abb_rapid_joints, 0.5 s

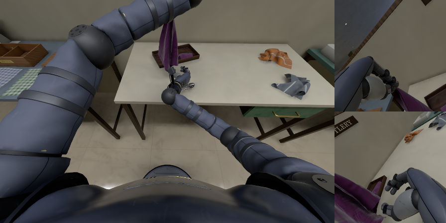R joints 38 10 -57 96 -41 -88 154, 649 -63 1004, 95 25 -21, 25 -97 0, 26, tips 15 26 124, 23 67 126, 6 67 125, -10 40 66, -21 39 60. L joints 98 -4 -80 53 18 -81 73, 765 -16 1235, 59 22 -78, -75 -23 -63, 0, tips 14 -44 124, 25 -47 124, 7 -52 127, -10 -43 56, -22 -42 51. Torso joints 704. Base. Head 0 57. Camera 120 0 1402, 54 0 -84, 0 -100 0
T_ROB_R: MoveAbsJ [37.9,10.4,-56.7,96.1,-40.7,-87.5,154.4], vmax, fine, tool0;
T_ROB_R: g_MoveTo 26.3;
T_ROB_R: Set_thumb [14.9,25.8,124.1];
T_ROB_R: Set_index [23.5,67.3,125.5];
T_ROB_R: Set_middle [6.0,67.0,125.2];
T_ROB_R: Set_ring [-9.7,40.2,66.2];
T_ROB_R: Set_little [-21.1,39.3,59.6];
T_ROB_L: MoveAbsJ [98.3,-4.5,-79.9,53.3,17.9,-81.2,72.8], vmax, fine, tool0;
T_ROB_L: g_MoveTo 0.0;
T_ROB_L: Set_thumb [14.0,-43.9,124.1];
T_ROB_L: Set_index [24.8,-46.5,124.5];
T_ROB_L: Set_middle [7.0,-51.8,126.6];
T_ROB_L: Set_ring [-10.0,-43.3,55.7];
T_ROB_L: Set_little [-21.9,-42.0,50.9];
Set_torso [704.4];
Set_base [0.0,0.0,0.0];
Set_head [0.0,57.3];

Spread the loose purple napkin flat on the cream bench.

T_ROB_R: MoveAbsJ [38.0,10.4,-56.7,96.3,-40.6,-87.7,154.2], vmax, fine, tool0;
T_ROB_R: Set_thumb [14.9,25.9,124.1];
T_ROB_R: Set_ring [-9.8,40.2,66.4];
T_ROB_R: Set_little [-20.5,38.8,59.1];
T_ROB_L: MoveAbsJ [100.2,-0.7,-88.0,60.8,17.1,-75.1,62.3], vmax, fine, tool0;
T_ROB_L: Set_thumb [18.8,-72.0,110.5];
T_ROB_L: Set_index [18.7,-33.7,118.1];
T_ROB_L: Set_middle [4.4,-35.2,116.8];
T_ROB_L: Set_ring [-10.1,-43.6,55.6];
T_ROB_L: Set_little [-21.4,-41.8,51.4];
Set_torso [703.1];
Set_base [0.2,0.0,0.0];
